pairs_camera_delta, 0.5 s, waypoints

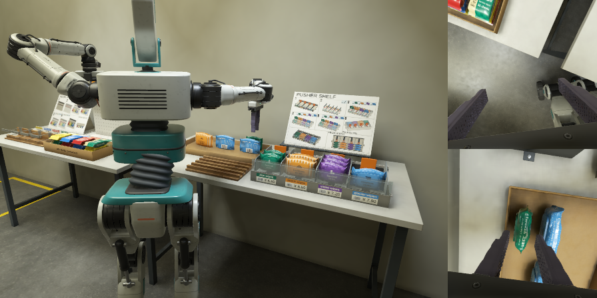R 182 -116 1718, -1 95 30, -44 26 -86, 46. L -652 -221 1471, -2 95 30, 100 -1 8, 128. Base. Camera 531, 2 -95 -30

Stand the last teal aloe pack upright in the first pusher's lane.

R: position x=-2 y=+66 z=+19 rotation rx=+0.0 ry=-0.4 rz=-0.2 | L: position x=+0 y=+0 z=+0 | base forward=+0 left=+0 turn_left=+0.0
